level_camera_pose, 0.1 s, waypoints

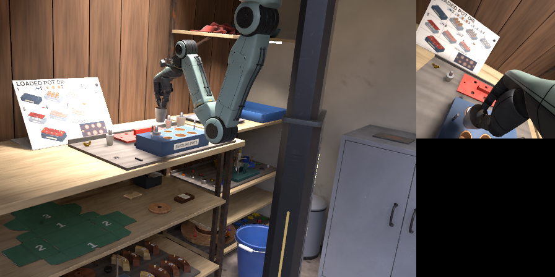R -169 303 1683, -1 100 0, -61 0 79, 2, tips 19 41 148, 22 70 150, 8 54 76, -13 51 68. Base. Camera 528, 2 25 97, 100 -8 0
R458576671499600500439500579002t500500500i500500500m500500500r500500500 B500500500

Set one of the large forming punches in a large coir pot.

R467577678500600500439500579000t503512497i501489496m500499500r500499500
